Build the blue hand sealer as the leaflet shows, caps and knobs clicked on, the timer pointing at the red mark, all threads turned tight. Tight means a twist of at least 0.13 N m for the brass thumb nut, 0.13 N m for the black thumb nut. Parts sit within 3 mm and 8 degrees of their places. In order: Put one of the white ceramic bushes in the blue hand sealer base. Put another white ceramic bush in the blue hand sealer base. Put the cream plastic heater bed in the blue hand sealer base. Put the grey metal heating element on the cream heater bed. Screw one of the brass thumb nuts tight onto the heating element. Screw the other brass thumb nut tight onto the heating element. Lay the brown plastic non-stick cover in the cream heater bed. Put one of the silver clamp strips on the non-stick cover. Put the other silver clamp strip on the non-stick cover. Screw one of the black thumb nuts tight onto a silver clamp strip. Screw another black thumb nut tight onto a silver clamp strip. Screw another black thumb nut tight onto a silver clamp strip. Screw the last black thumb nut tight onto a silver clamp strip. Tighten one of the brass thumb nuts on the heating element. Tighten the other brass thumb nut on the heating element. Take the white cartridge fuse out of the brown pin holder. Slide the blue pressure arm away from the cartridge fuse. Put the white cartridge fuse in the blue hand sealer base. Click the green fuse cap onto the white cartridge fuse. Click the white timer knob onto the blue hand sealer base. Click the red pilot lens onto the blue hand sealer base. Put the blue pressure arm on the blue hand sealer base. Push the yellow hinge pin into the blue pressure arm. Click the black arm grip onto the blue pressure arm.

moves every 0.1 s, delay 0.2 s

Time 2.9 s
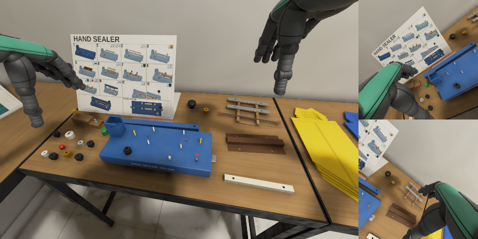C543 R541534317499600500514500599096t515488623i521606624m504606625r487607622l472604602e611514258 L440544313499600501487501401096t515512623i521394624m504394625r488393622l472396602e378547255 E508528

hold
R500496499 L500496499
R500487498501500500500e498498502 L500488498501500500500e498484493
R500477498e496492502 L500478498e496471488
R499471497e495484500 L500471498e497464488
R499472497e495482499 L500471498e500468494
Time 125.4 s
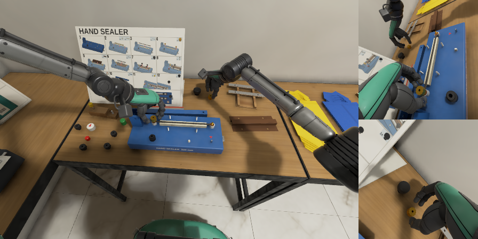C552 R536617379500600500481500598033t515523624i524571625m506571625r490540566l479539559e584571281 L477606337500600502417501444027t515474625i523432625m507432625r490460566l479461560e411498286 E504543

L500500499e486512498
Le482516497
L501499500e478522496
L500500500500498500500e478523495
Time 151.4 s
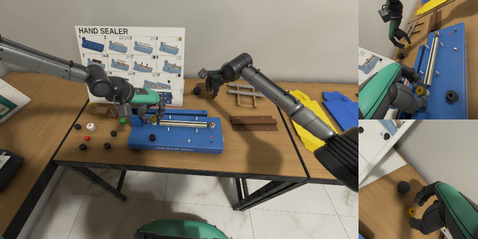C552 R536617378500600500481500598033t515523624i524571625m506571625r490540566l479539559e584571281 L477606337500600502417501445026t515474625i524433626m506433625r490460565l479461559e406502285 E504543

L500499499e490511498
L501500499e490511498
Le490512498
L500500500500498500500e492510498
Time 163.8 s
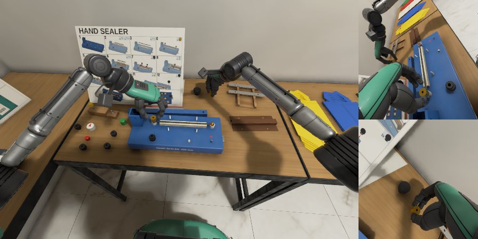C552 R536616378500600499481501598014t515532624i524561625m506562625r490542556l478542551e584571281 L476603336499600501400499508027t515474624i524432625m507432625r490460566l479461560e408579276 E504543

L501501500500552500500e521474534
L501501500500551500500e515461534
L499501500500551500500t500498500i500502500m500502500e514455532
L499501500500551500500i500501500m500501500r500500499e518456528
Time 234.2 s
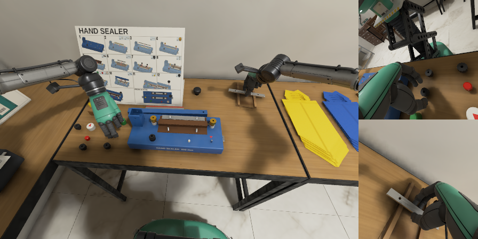C552 R578619383500600500521500598013t515534624i524562625m506562626r490540563l479540556e599540284 L437616330500600501451499587033t516478625i524429625m507430625r490460566l479461560e394542283 E504543

R501490500r500500497l500500498
R500494500l500500498
hold
Rr500501497l500501498
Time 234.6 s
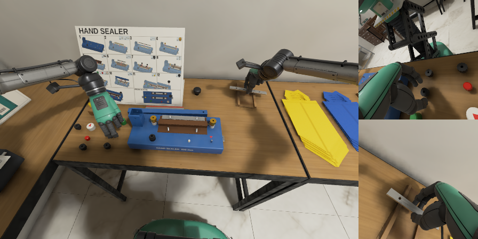C552 R578616383500600500521500598013t515534624i524562625m506561626r490540559l479540554e600538283 L437616330500600501451499587033t516478625i524429625m507430625r490460566l479461560e394542283 E504543

hold
R500498499
R500491499
R498482498r499501499l500501499
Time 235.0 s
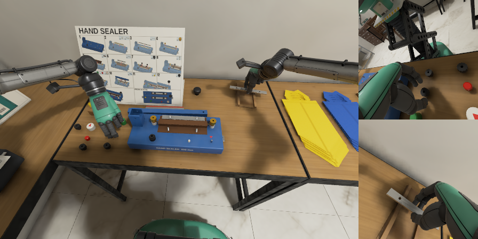C552 R578616383500600500521500598013t515534624i524562625m506561626r490541557l479541552e600538283 L437616330500600501451499587033t516478625i524429625m507430625r490460566l479461560e394542283 E504543

R491470493501500500500e508482494
R483462486502499499500e511477491
R471465477503498499500e513479488
R461476469504498499500e512486488
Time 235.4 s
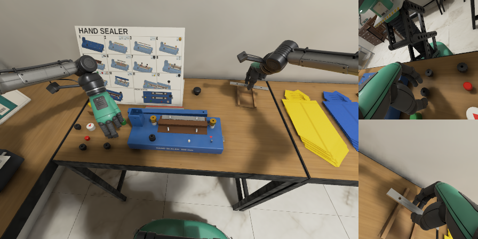C552 R574605380501600502520498598013t515534624i524562625m506561626r490542556l478542551e603532281 L437616330500600501451499587033t516478625i524429625m507430625r490460566l479461560e394542283 E504543

R455486465505497498500e508491492
R453490465506497498500e504495496
R453494464506497499500e501497499
R453495464506497499500e496497503
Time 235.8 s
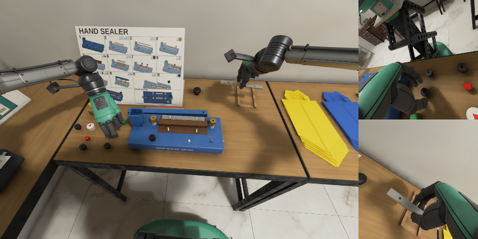C552 R555597365503599511516488598013t515534624i524562625m506561626r490542556l478542551e607527277 L437616330500600501451499587033t516478625i524429625m507430625r490460566l479461560e394542283 E504543

R453495463505497499500
R452496463505497498500
R452498464505497498500
R453499464506497499500e479501517
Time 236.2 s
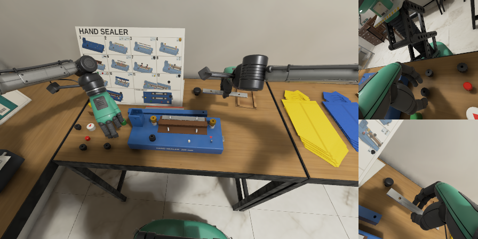C552 R537595353504598519512481597013t515534624i524562625m506561626r490542556l478542551e604527280 L437616331500600501451499587033t516478625i524429625m507430625r490460566l479461560e394542283 E504543

R454500464506497499500e474500519
R454500464506497499500e468502521
R453501464505497499500e464506521
R455506466505497499500e461511520
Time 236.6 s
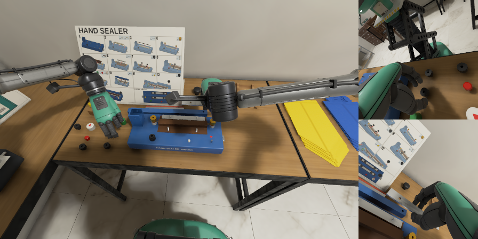C552 R518594338505596528508472596013t515534624i524562625m506561626r490542556l478542551e594528287 L437616330500600501451499587033t516478625i524429625m507430625r490460566l479461560e394542283 E504543

R467519475504498499500e465515516
R482533486502498499500e475520510
R493530495e487517505
R499520498e494512501
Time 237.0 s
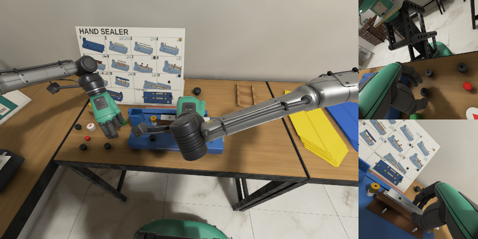C552 R504602328506594534504466594013t515534624i524562625m506561626r490542556l478542551e580534294 L437616330500600501451499587033t516478625i524429625m507430625r490460566l479461560e395542283 E504543

R501510499e498505500
hold
hold
hold
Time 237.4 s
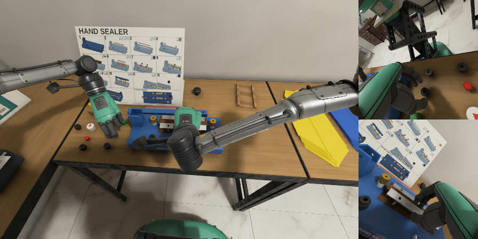C552 R504608327505594534504466594013t515534624i524562625m506561626r490542556l478542551e578537294 L437616331500600501451499587033t516478625i524429625m507430625r490460566l479461560e395542283 E504543

R500499499500500501500
R499500498501499501500
R499502499
R500504499t500514496r500501500
R500504500
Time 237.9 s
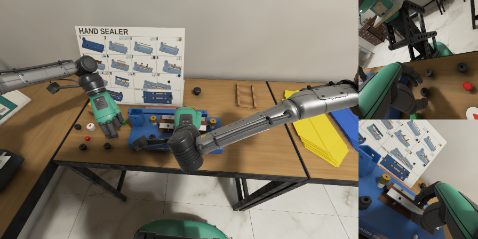C552 R503608327504594535503465594013t515534624i524562625m506561626r490542556l478542551e578537294 L437616330500600501451499587033t516478625i524429625m507430625r490460566l479461560e394542283 E504543

R500503500
hold
hold
hold
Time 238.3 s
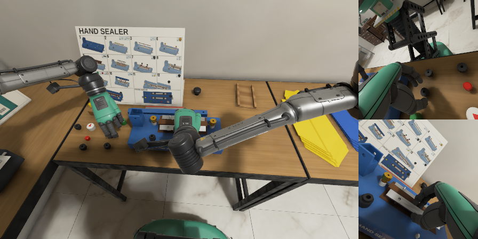C552 R503609327504594535503465594013t515533625i524562625m506561625r490543556l478542551e578538294 L437616331500600501451499587033t516478625i524429625m507430625r490460566l479461560e394542283 E504543

hold
hold
hold
hold
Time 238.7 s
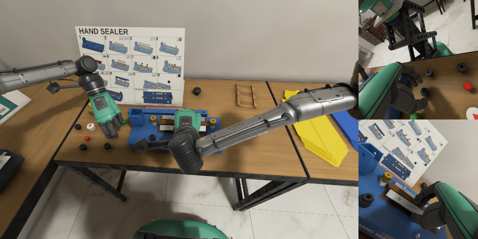C552 R503609327504594535503465594013t515533625i524562625m506561625r490543556l478542551e578538294 L437616331500600501451499587033t516478625i524429625m507430625r490460566l479461560e394542283 E504543

hold
hold
hold
hold
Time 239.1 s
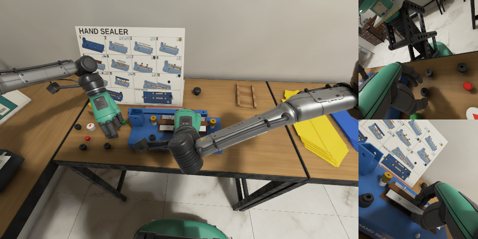C552 R503609327504594535503465594013t515533625i524562625m506561625r490543556l478542551e578538294 L437616331500600501451499587033t516478625i524429625m507430625r490460566l479461560e394542283 E504543

hold
hold
hold
hold
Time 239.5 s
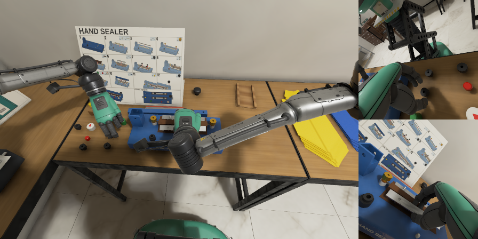C552 R503609327504594535503465594013t515533625i524562625m506561625r490543556l478542551e578538294 L437616331500600501451499587033t516478625i524429625m507430625r490460566l479461560e394542283 E504543

hold
hold
hold
hold
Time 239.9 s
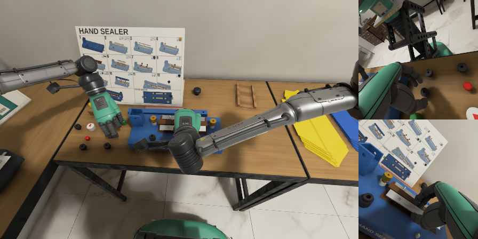C552 R503609327504594535503465594013t515533625i524562625m506561625r490543556l478542551e578538294 L437616331500600501451499587033t516478625i524429625m507430625r490460566l479461560e394542283 E504543

hold
Rt502514496i498493498m500492497
hold
hold
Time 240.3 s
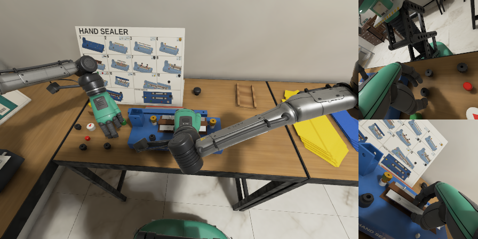C552 R503609327504594535503465594013t515533625i524562625m506561625r490543556l478542551e578538294 L437616331500600501451499587033t516478625i524429625m507430625r490460566l479461560e394542283 E504543

hold
hold
hold
hold
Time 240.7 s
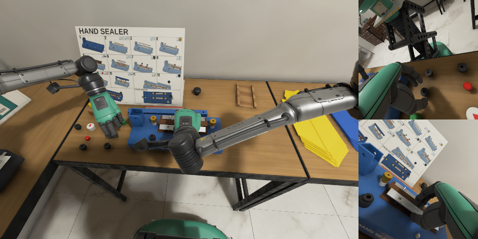C552 R503609327504594535503465594013t515533625i523562625m506561625r490543556l478542551e578538294 L437616331500600501451499587033t516478625i524429625m507430625r490460566l479461560e394542283 E504543

hold
hold
hold
hold
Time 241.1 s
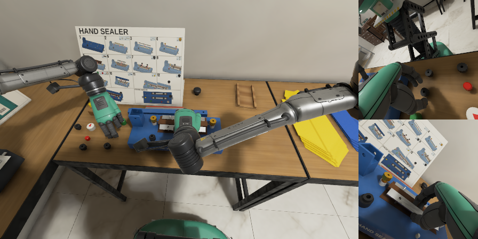C552 R503609327504594535503465594013t515533625i523562625m506561625r490543556l478542551e578538294 L437616331500600501451499587033t516478625i524429625m507430625r490460566l479461560e394542283 E504543

R500500500500501500500
R500500500500502501500
R500500499500502502500
R501500499500501503500
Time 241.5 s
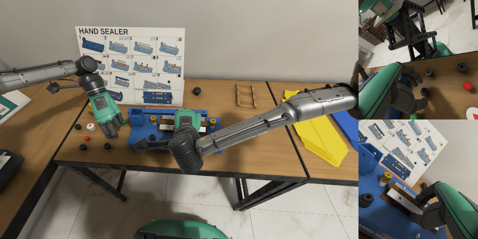C552 R503609327505594535504465594013t515533625i523562625m506561625r490543556l478542551e578538294 L437616331500600501451499587033t516478625i524429625m507430625r490460566l479461560e394542283 E504543

R501500500500500503500t500514496m500493497
hold
hold
hold
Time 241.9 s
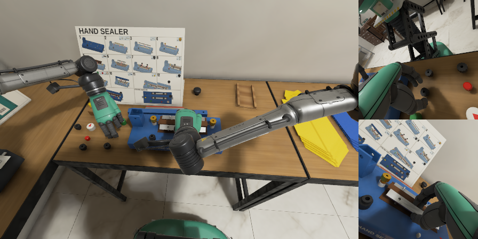C552 R503609327501594535506465594013t515533625i523561625m506561626r490543556l478542551e579539294 L437616330500600501451499587033t516478625i524429625m507430625r490460566l479461560e394542283 E504543

hold
hold
hold
hold
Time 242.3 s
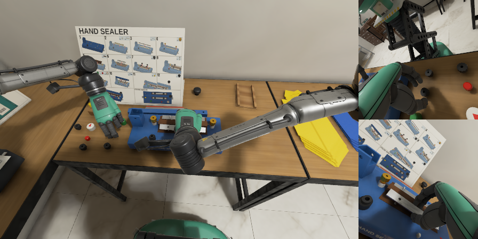C552 R503609327501594535506465594013t515533625i523561625m506561626r490543556l478542551e579539294 L437616331500600501451499587033t516478625i524429625m507430625r490460566l479461560e394542283 E504543

hold
hold
hold
hold
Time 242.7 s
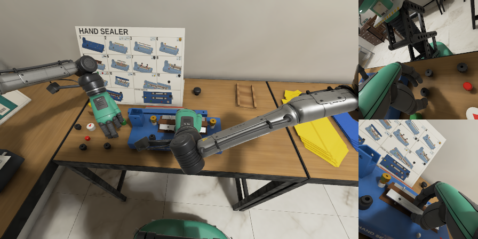C552 R503609327501594535506465594013t515533625i523561625m506561626r490543556l478542551e579539294 L437616331500600501451499587033t516478625i524429625m507430625r490460566l479461560e394542283 E504543

hold
hold
Rt501511497i500495499m500494498 L500502500
Rt500504499i500498499m500498499 L499505501
